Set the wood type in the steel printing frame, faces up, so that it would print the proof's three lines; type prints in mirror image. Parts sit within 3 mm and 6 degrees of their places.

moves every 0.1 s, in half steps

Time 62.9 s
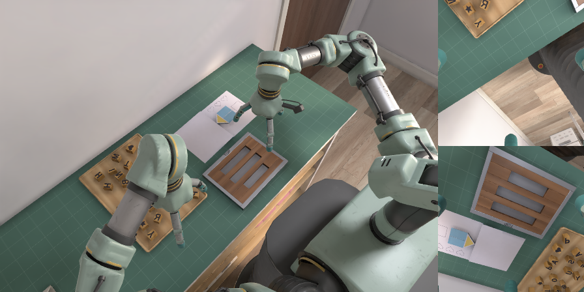C557 R532703401500600500425500434142t500418647i571541647m429541647e594657431 L474683326500600500575500566142t500582647i571459647m429459647e450648264

R503498500 L503498500
R507494502 L494498499
R515486507 L483498497498502501500
R531472515 L456498498496504501500
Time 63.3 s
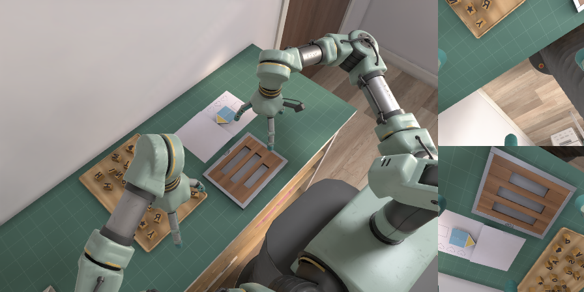C557 R533702402500600500425500434142t500418647i571541647m429541647e595657431 L472683326500600499575500566142t500582647i571459647m429459647e450648264

R549454523 L429498498496506501500
R563442531 L396500497493508500500
R568436535 L369502497491510502500
R560444531 L350502496488510501500
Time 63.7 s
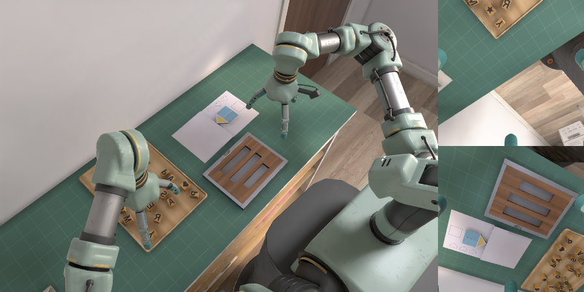C557 R543692407500600500425500434142t500418647i571541647m429541647e605651432 L454684325501600495578503562142t500582647i571459647m429459647e451646261

R549454523 L340502496488512501500
R535470517 L339502494488512504500
R520480510 L342504494488512504500
R511490505 L355502495490510503500
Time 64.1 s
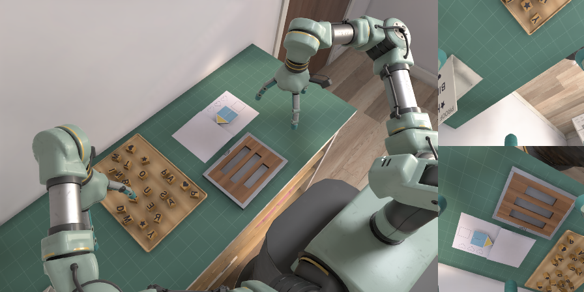C557 R548687410500600500425500434142t500418647i571541647m429541647e613648432 L426685324500599488582507556142t500582647i571459647m429459647e452642266

L373500496490510503500
L398500496492508503500
L424500498495506504500
L452498498497504502500
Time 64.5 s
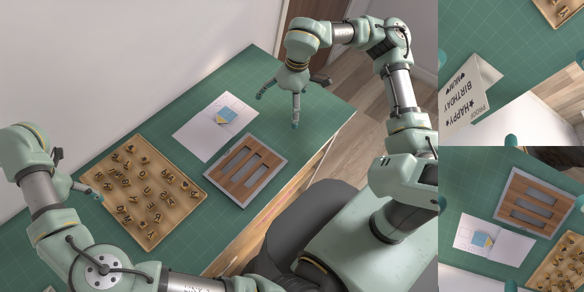C557 R548687411500600500425500434142t500418647i571541647m429541647e613647432 L408685323500599484585509552142t500582647i571459647m429459647e453640278

L474496499
L490496500
hold
L503498500
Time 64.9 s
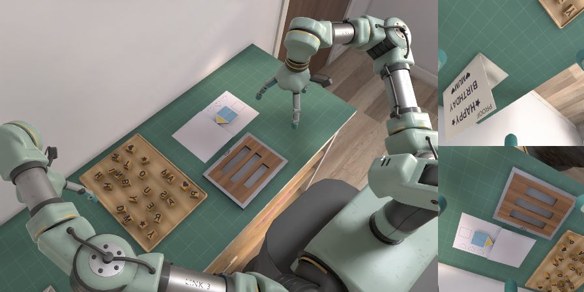C557 R548687410500600500425500434142t500418647i571541647m429541647e613647432 L405685323499599483585510552142t500582647i571459647m429459647e453640282

hold
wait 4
R506496498 L508494497
hold
L508494497
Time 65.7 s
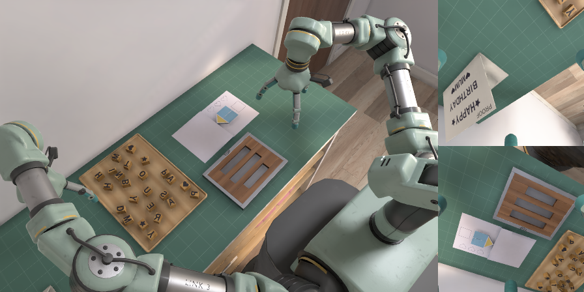C557 R549687410500600500425500434142t500418647i571541647m429541647e613647432 L406685323499599483585510552142t500582647i571459647m429459647e453640281

hold
hold
hold
R502498499 B500501498
B499503491
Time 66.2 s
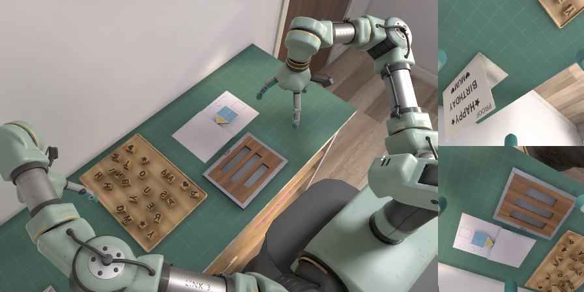C557 R549687410500600500425500434142t500418647i571541647m429541647e613647432 L406685323499599483585510552142t500582647i571459647m429459647e453640281

B497507480
B494512467
B493517454
B492520443
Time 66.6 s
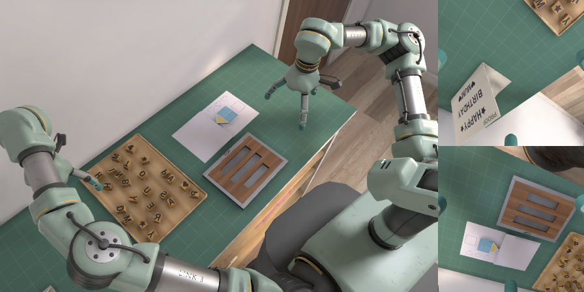C557 R556687409500600500419500441142t500418647i571541647m429541647e622647424 L407685335497599483589510544142t500582647i571459647m429459647e450640288

B491523435
B489526428
B489529422
B489530418
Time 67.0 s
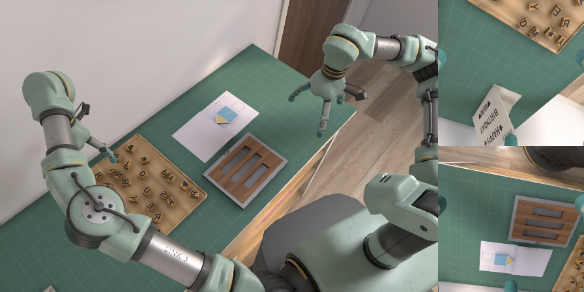C557 R573687403500600500409500458142t500418647i571541647m429541647e640647405 L411685359494599484596510526142t500582647i571459647m429459647e445640306

B489530417
B488529418
B489528421
B490527426
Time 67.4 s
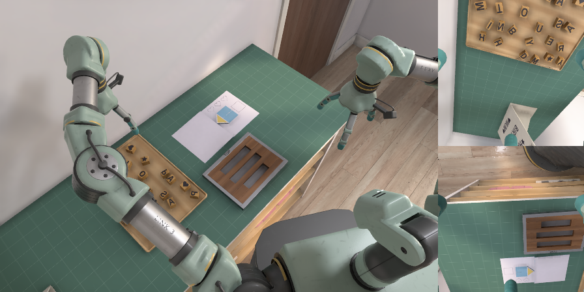C557 R590687391500600500402500480142t500418647i571541647m429541647e656647378 L423685386491599486599510503142t500582647i571459647m429459647e443640327

B491524433
B491521442
B493517452
B494513464
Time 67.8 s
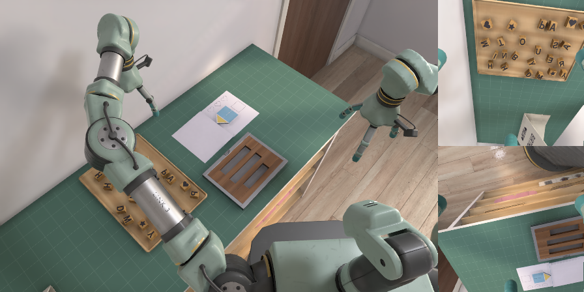C557 R600687381500600500400500497142t500418647i571541647m429541647e664647357 L435685405488599487599510486142t500582647i571459647m429459647e445640342

B496508476
hold
hold
hold
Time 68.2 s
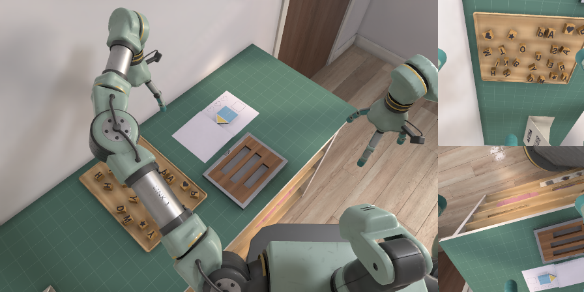C557 R603687378500600500400500501142t500418647i571541647m429541647e665647351 L439685409488599488598510482142t500582647i571459647m429459647e446640346

hold
hold
hold
hold
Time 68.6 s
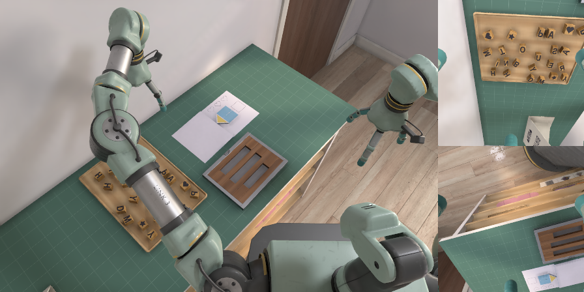C557 R603687378500600500400500501142t500418647i571541647m429541647e665647351 L439685409488599488598510482142t500582647i571459647m429459647e446640346

hold
hold
Lt500497500i498501500m502501500
Lt500495501i493504502m507504502
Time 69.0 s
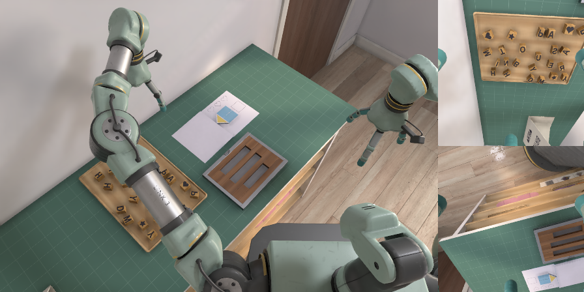C557 R603687378500600500400500501142t500418647i571541647m429541647e665647351 L439685409488599488598510482142t500581647i571459647m429459647e446640346

Lt500484505i484509505m516510505
Lt500483505i484510505m516510505
Lt500485504i483510504m517510504
Lt500492501i483510502m517509502
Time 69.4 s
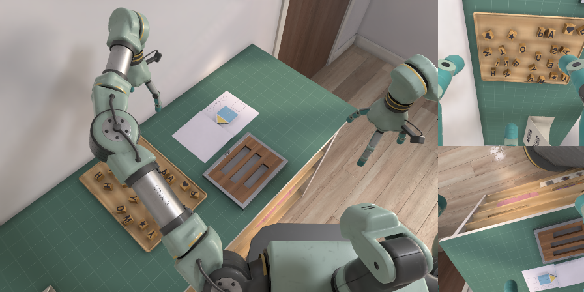C557 R603687378500600500400500501142t500418647i571541647m429541647e665647351 L439685409488599488598510482110t500564652i554469652m446469652e446640346

Lt500495500i483509501m517509501
Lt500495500i483509500m517509500
Lt500494500i483509499m516510499
Lt500493499i484510498m516510498
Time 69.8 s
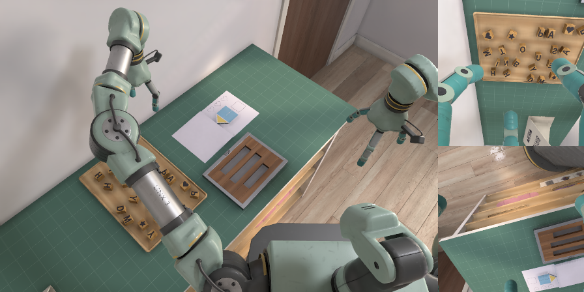C557 R603687378500600500400500501142t500418647i571541647m429541647e665647351 L439685409488599488598510482076t500557652i535479652m465480652e446640346

Lt500492499i484509497m516509497
Lt500492498i486509497m515508497
Lt500491497i487508496m513507496
Lt500491497i489507497m511507497
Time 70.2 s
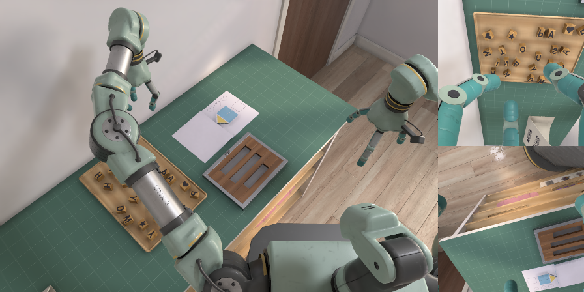C557 R603687378500600500400500501142t500418647i571541647m429541647e665647351 L439685409488599488598510482043t500547650i518490649m482490649e446640346

L503500496t500492497
L503508495500498502500i496502499
L505522495500494502500
L506536493499490504500
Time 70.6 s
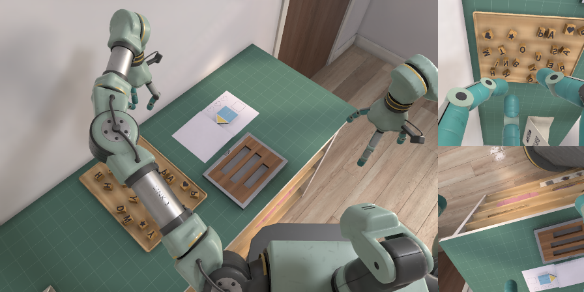C557 R603687378500600500400500501142t500418647i571541647m429541647e665647351 L439687408487598488598510483027t500539647i511494647m489494647e445640345

L508550491499486504500
L511562488499484506500
L515572485499480506500
L520580482501478506500
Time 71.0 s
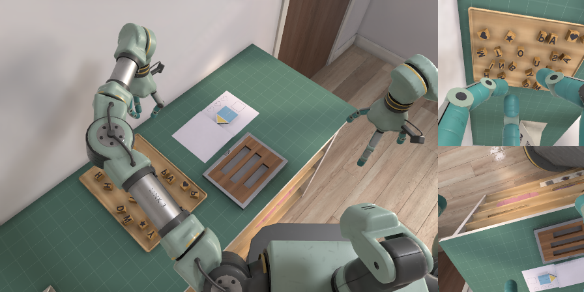C557 R603687378500600500400500501142t500418647i571541647m429541647e665647351 L440697407485598485599513492026t500539647i511494647m490494647e442646345

L523588478501474504500
L526592473503472505500
L529594467505470505500
L532592462509468504500
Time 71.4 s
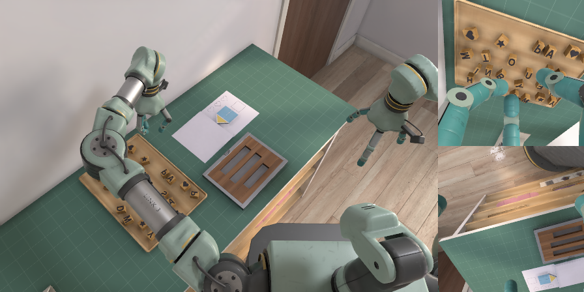C557 R603687378500600500400500501142t500418647i571541647m429541647e665647351 L444713403485598484598517508026t500539647i511494647m490494647e437656343

L538590457510466502500
L541586451512464500500e468554475
L544580448513464499500
L544570444513462497500
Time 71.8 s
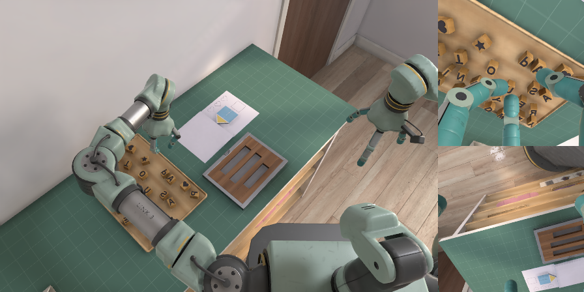C557 R603687378500600500400500501142t500418647i571541647m429541647e665647351 L451729396486598488594517529026t500539647i511494647m490494647e431665338

L547562442513462495500
L545554440514462493500
L545546442514464493500
L542538443512466492500
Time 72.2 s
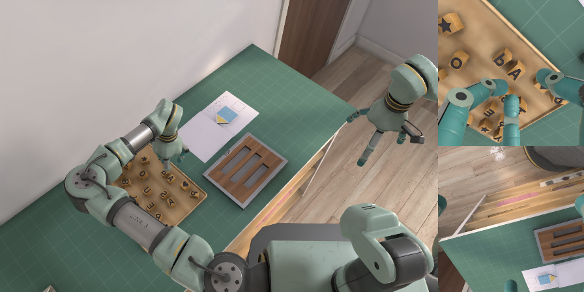C557 R603687378500600500400500501142t500418647i571541647m429541647e665647351 L459739386491599493586511550026t500539647i511494647m490494647e425673331

L540530447510468492500
L537522451508472491500
L532516456508476491500
L527510461506480493500
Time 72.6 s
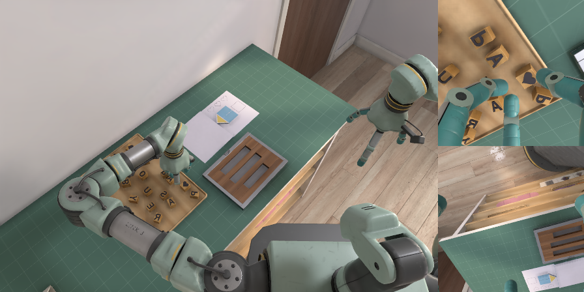C557 R603687378500600500400500501142t500418647i571541647m429541647e665647351 L465744378497600498576504565026t500539647i511494647m490494647e422677326

L521506470504484493500
L515504479503488495500
L509502488
L506500493
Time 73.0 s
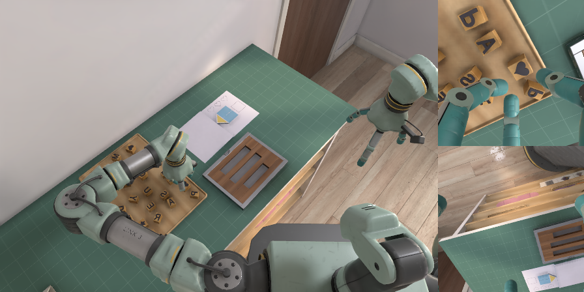C557 R603687378500600500400500501142t500418647i571541647m429541647e665647351 L468746374500600500571500571026t500539647i511494647m490494647e420679323

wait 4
L500496498
hold
hold
L500510500
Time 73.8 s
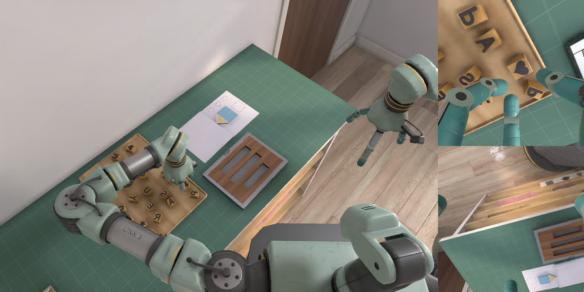C557 R603687378500600500400500501142t500418647i571541647m429541647e665647351 L468746374500600500571500571026t500539647i511494647m490494647e420679323

L498522500500498500500
L498534500
L496536499
L498534498
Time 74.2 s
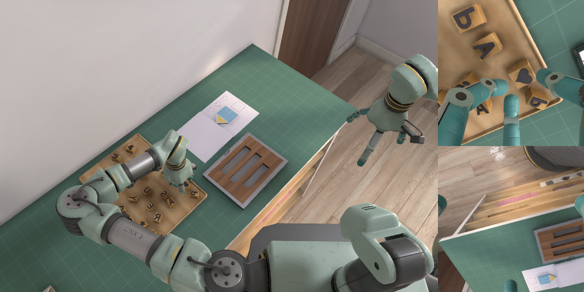C557 R603687378500600500400500501142t500418647i571541647m429541647e665647351 L468752374500600500570500571026t500539647i511494647m490494647e421681323

L500530498
L503522496
L502516498
hold
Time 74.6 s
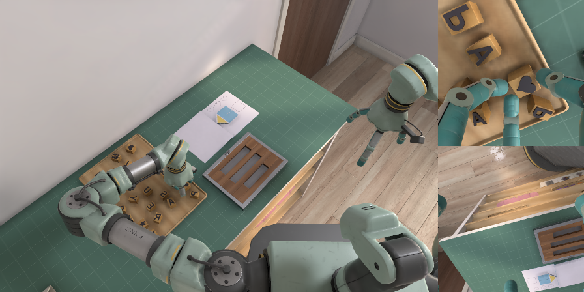C557 R603687378500600500400500501142t500418647i571541647m429541647e665647351 L468756374500600500570500571026t500539647i511494647m490494647e421683323

L500502498
hold
hold
Lt500495500i497502500m503502500
hold
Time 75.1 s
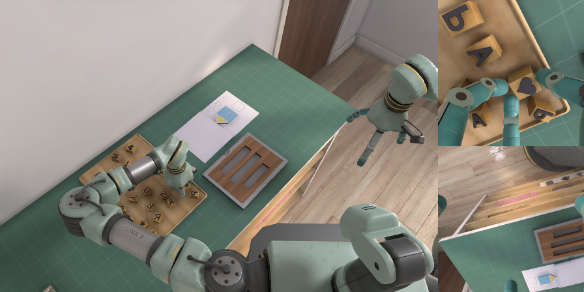C557 R603687378500600500400500501142t500418647i571541647m429541647e665647351 L467756374500600500570500571025t500539647i510494647m490495647e421683323

Li497502500
Lt500495499i497502499m504502499
Lt500492499i495503498m505502498
Lt500490498i494503497m506503497
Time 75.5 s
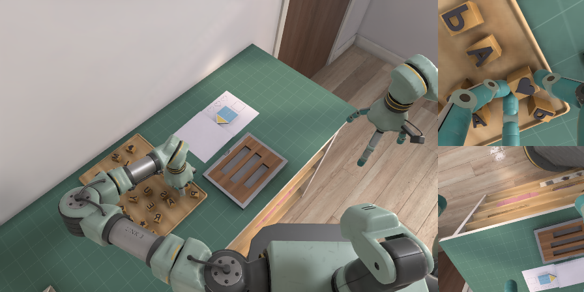C557 R603687378500600500400500501142t500418647i571541647m429541647e665647351 L467756374500600500570500571020t500536647i508495647m493495647e421683323

Lt500489497i495504497m505504496
Li495506496m505506496
Li496507496m504508496
hold
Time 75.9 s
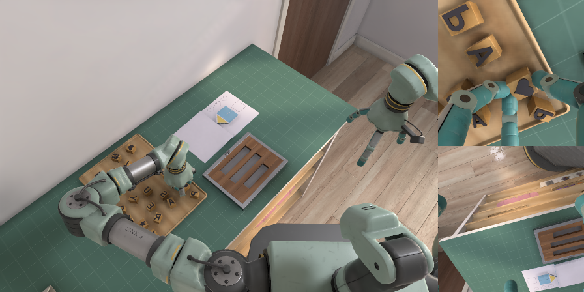C557 R603687378500600500400500501142t500418647i571541647m429541647e665647351 L467756374500600500570500571018t500534647i507494647m493494647e421683323

hold
L502486498
L502474498
L502460498
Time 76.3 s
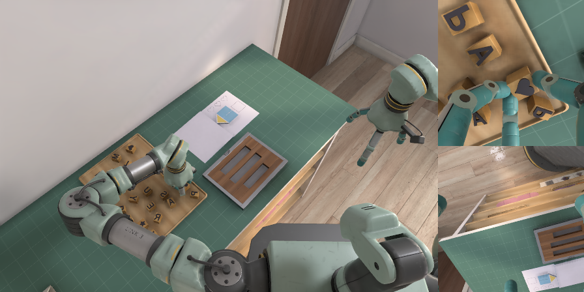C557 R603687378500600500400500501142t500418647i571541647m429541647e665647351 L468755374500600500570500572018t500534647i507495646m493495647e421682323

L502454498
L512454500500494502500
L528458504500484502500
L557470510502466502500
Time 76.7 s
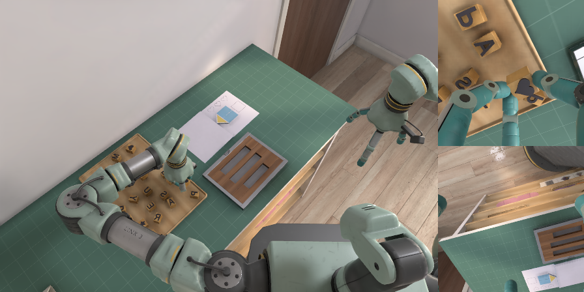C557 R603687378500600500400500501142t500418647i571541647m429541647e665647351 L469748375500600500568500574018t500534647i507495646m493495647e421680324

L582480519504450503500
L611490525504432503500
L633494530505420503500
L646496533507412504500
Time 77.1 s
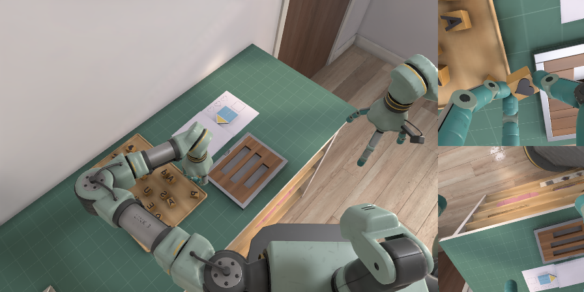C557 R603687378500600500400500501142t500418647i571541647m429541647e665647351 L486746379498600502537499593018t500534647i507495646m493495647e430682338

L650498533508410502500
L650500535508408500500
L648502535510408500500
L646504533510410500500
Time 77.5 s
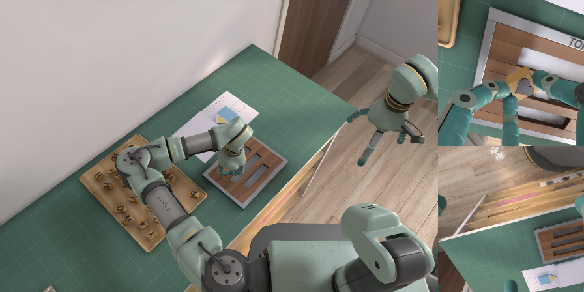C557 R603687378500600500400500501142t500418647i571541647m429541647e665647351 L511746386495600504484495599018t500534647i507495646m493495647e449688356

L641506531510414500500
L627510527511422498500e629514560
L610512523511432498500e611500546
L584510520508446500500e585492532
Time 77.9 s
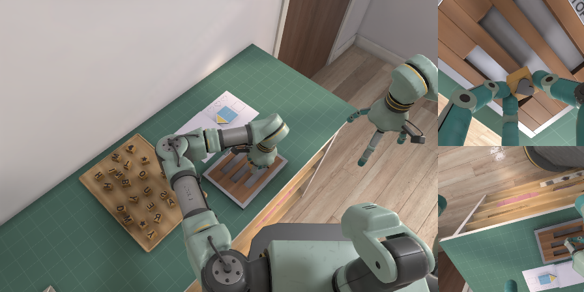C557 R603687378500600500400500501142t500418647i571541647m429541647e665647351 L534748392492599507441490580018t500534647i507495646m493495647e471692368

L561508513506460499500e567496522
L535506507504476499500
L518504504502488498500
L506502501
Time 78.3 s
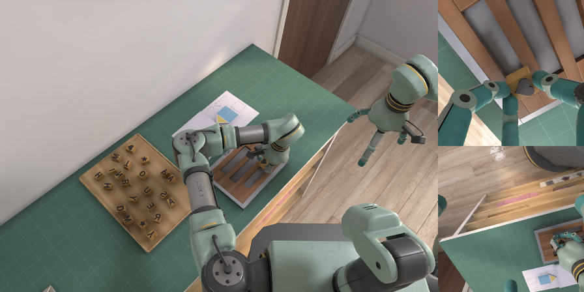C557 R604687378500600500400500501142t500418647i571541647m429541647e665647351 L542749394490599508427488567018t500534647i507495646m493495647e480691371

L500500498500498498500
hold
hold
hold
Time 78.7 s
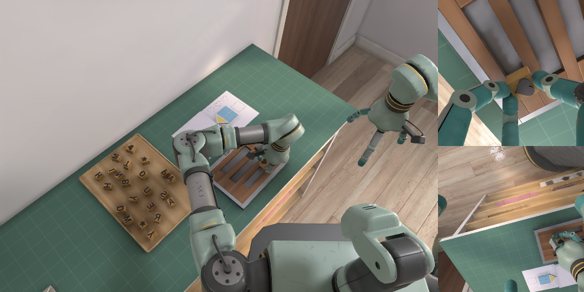C557 R603687378500600500400500501142t500418647i571541647m429541647e665647351 L543750394491599508426488566018t500534647i507495646m493495647e480692370

hold
hold
hold
L496498497
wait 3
L499500496502502502500
L502502492
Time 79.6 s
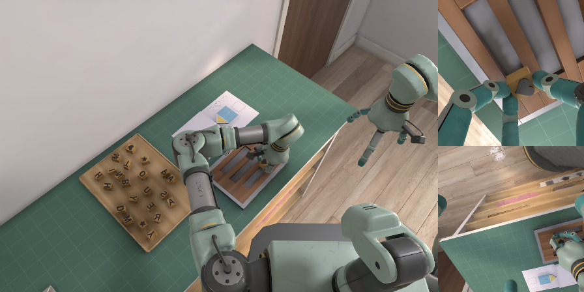C557 R603687378500600500400500501142t500418647i571541647m429541647e665647351 L542750394491599508426488566018t500534647i507495646m493495647e480692370

L502508492e502498500
L501516494502502500500e502498500
L498520498e502500500
L498518498
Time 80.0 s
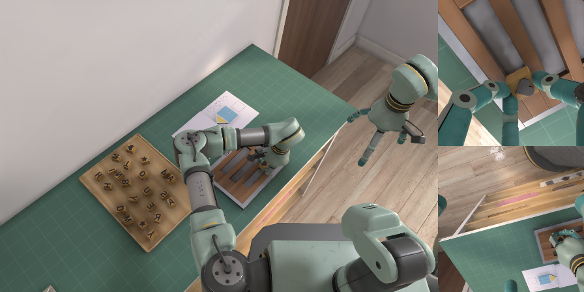C557 R603687378500600500400500501142t500418647i571541647m429541647e665647351 L543753393490599509427487567018t500534647i507495646m493495647e480691371

L501510496
L501504496498500498500
L498500498492500490500
L493498503487500485500
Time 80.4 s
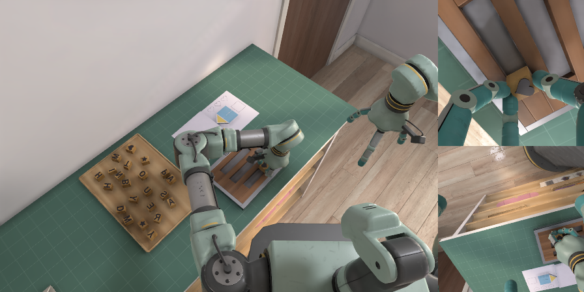C557 R603687378500600500400500501142t500418647i571541647m429541647e665647351 L543754393492599508427488567018t500534647i507495646m493495647e480693370

L493502503487500485500
L495506503490500490500
L500506502
L504502503
